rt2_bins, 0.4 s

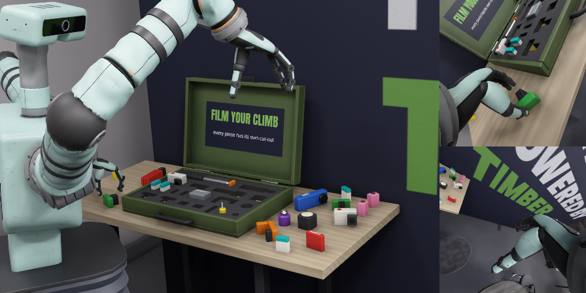R 376 -444 526, 0 0 -100, 100 0 0, 81, tips 13 -10 103, 18 89 104, 3 90 105. L 241 512 51, 0 0 -100, -99 -16 0, 53, tips 13 -6 105, 18 -72 106, 3 -72 105. Base. Camera -65 -1540 780, 30 91 -29, 94 -33 -6

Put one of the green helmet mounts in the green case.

0 128 128 128 128 128 128 0 128 128 128 128 128 128 128 128 128 129 127 119 128 128 128 95 128 126 128 128 129 128 128 131 128 128 128 128
